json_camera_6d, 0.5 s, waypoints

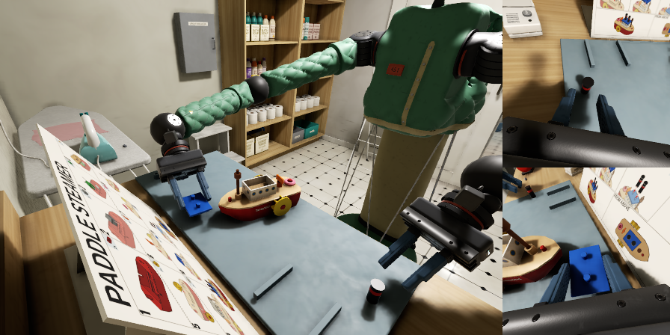R -134 77 586, 42 85 -32, -86 25 -46, 53. L 239 169 401, -71 70 6, -38 -45 81, 35. Camera 1300, 1 -88 -48
{"right": {"position": [-0.134, 0.077, 0.586], "rotation": [0.308, -0.465, -0.830, -0.856, 0.245, -0.455], "gripper": 0.053}, "left": {"position": [0.239, 0.169, 0.401], "rotation": [-0.589, -0.557, -0.586, -0.377, -0.451, 0.809], "gripper": 0.035}}

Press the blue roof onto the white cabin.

{"right": {"position": [-0.128, -0.047, 0.518], "rotation": [-0.003, -0.423, -0.906, -1.000, -0.016, 0.011], "gripper": 0.043}, "left": {"position": [0.239, 0.169, 0.401], "rotation": [-0.589, -0.557, -0.586, -0.377, -0.452, 0.809], "gripper": 0.035}}
